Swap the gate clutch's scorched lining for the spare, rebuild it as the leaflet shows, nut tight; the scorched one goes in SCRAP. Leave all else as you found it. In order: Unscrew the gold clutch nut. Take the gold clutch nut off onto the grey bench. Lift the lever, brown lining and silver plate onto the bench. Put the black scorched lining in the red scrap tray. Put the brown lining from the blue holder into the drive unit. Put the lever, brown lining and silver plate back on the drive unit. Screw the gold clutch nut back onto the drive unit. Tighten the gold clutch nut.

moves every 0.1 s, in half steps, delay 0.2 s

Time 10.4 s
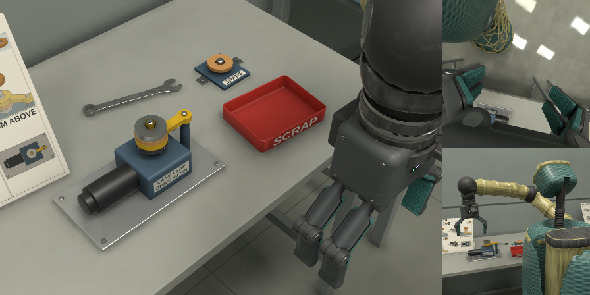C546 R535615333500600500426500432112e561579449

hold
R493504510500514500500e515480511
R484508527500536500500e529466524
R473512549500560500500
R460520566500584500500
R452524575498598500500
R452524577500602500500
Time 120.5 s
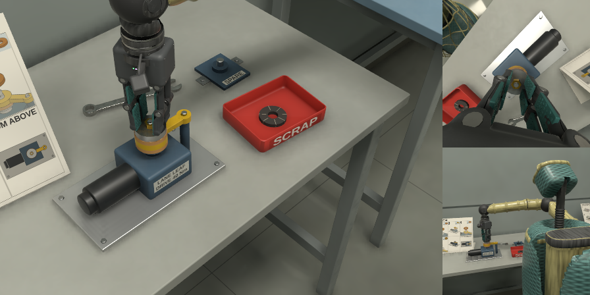C546 R473668430500600500402500519027e575604495

R500502500500400500500
R500502500500400500500
R500500500500398500500
R500500500500424500500
R500500500500466500500
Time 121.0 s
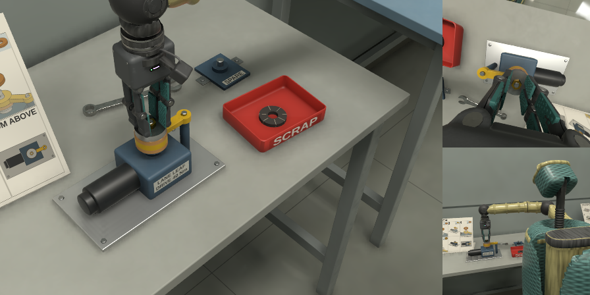C546 R473668430500600500429500430027e574610497

hold
R500498498500500500473
hold
R500500500
hold
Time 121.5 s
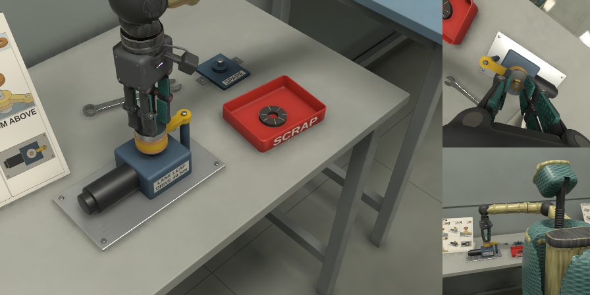C546 R473668430500600500448500414014e573612497

hold
R500500500502528500500
R500500500502570500500
R500500500500596500500
R500500502500602500500
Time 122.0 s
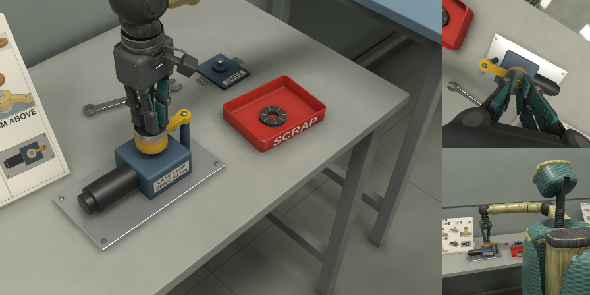C546 R473668430500600500429500430013e574611496

R500500502500604500500
R500500502500604500500
R498500502502602500500
R498500502502602500500
R498500500500604500500
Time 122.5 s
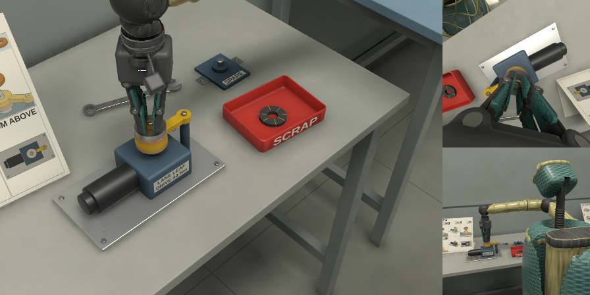C546 R473668430500600500400500510013e575605495

R498500502500604500500
R498500502502604500500
R498500502502604500500
R498500502502604500500
R500500502502602500500
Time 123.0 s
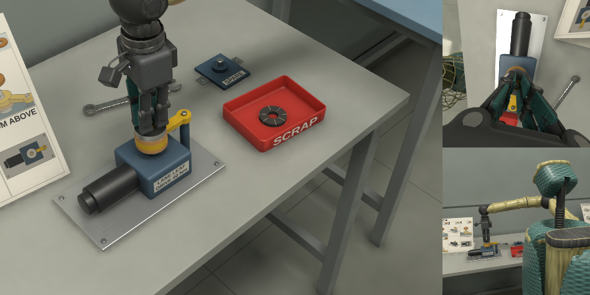C546 R473668430500600500461500592013e576596492

R500500502502602500500
R500500502502604500500
R500500502502578500500
R500500502502534500500
R500500502500508500500
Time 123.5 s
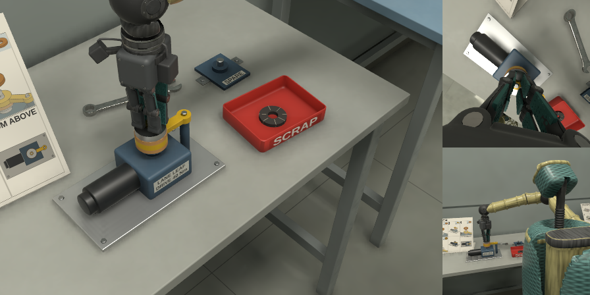C546 R473668430500600500544500590013e577588488

hold
hold
R500500502502508500500
R500502502502522500500
R500502502500530500500
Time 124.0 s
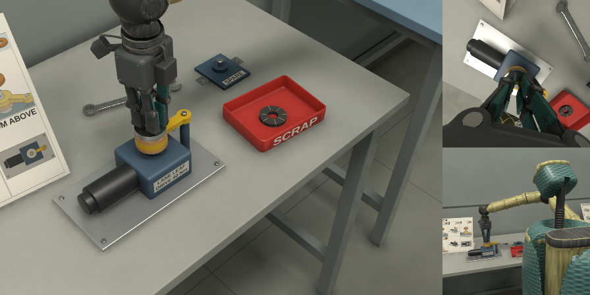C546 R473668430500600500552500586013e577586487

R500502502500532500500
R500502502502532500500
R500502502502532500500
R500502502500534500500
R500502502500534500500
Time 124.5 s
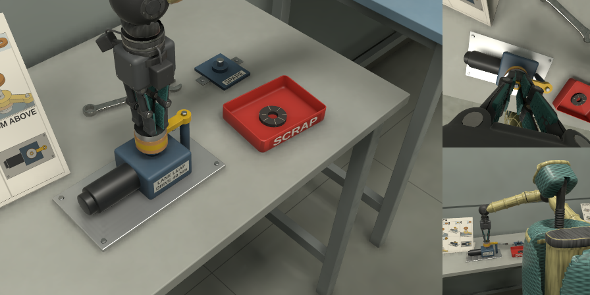C546 R473668430500600500573500568013e577583485

R500502502502534500500
R500502502502534500500
R500502502500528500500
R500502502500518500500
R500502502500514500500
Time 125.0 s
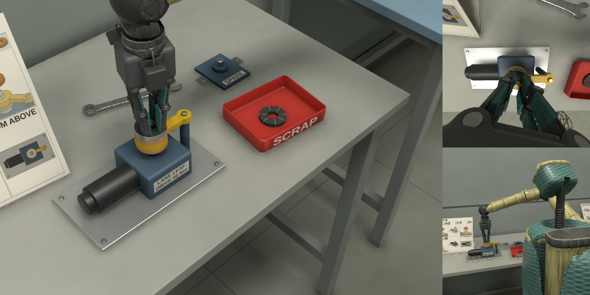C546 R473668430500600500591500541014e578579482

R500502502502512500500
R500502502502512500500
R500502502500512500500
R500502502500512500500
R500502502500512500500
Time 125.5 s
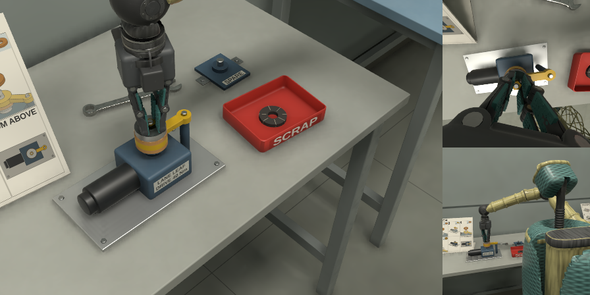C546 R473668430500600500595500531015e578578481

R500502500500512500500
R498502500500512500500
R498502502500512500500
R498502500502512500500
R498502502502518500500
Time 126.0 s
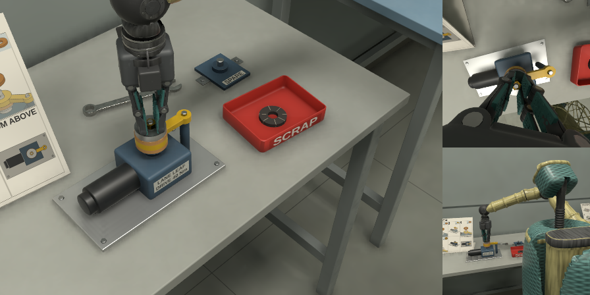C546 R473668430500600499598500521015e578577480

R498502502500526500500
R498502502500532500500
R500502502500534500500
R500500500500494500500
hold
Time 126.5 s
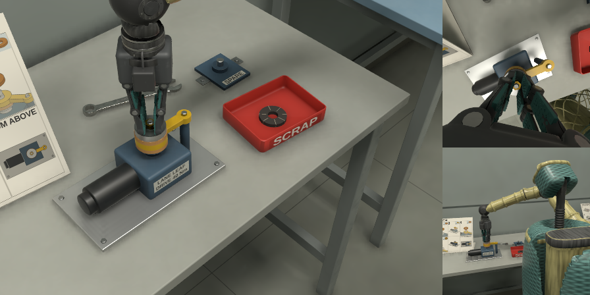C546 R473668430500600500600500498014e578575478

hold
hold
hold
R500500500500496500515
R500498500
R500484500
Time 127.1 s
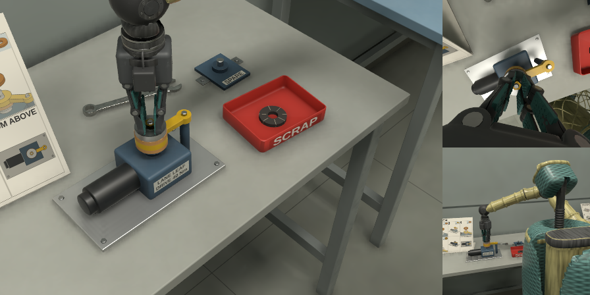C546 R473668430500600500600500506014e578575478

R500464500500498500540
R500442500500500500540
R500428500500500500540
R500416498500500500540
R500412498500500500531
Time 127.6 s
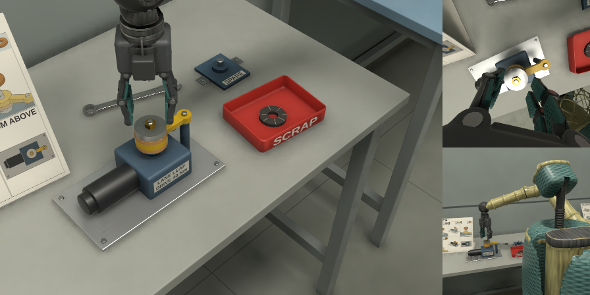C546 R473659430500600500600500507075e581571478

R498428500
R498454500
R498478502
hold
hold
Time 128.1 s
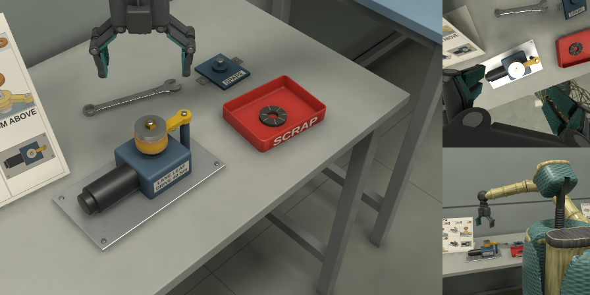C546 R473641430500600500600500507112e583566475

hold
hold
hold
hold
hold
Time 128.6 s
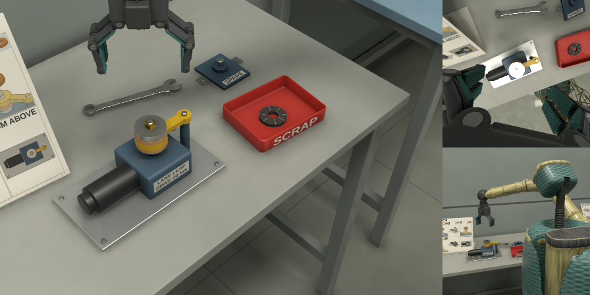C546 R473641430500600500600500507112e583566475

hold
hold
hold
hold
hold
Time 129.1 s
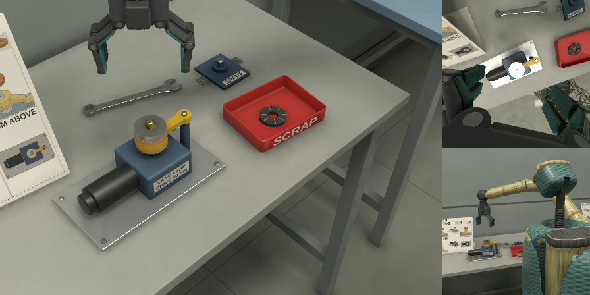C546 R473641430500600500600500507112e583566475

done
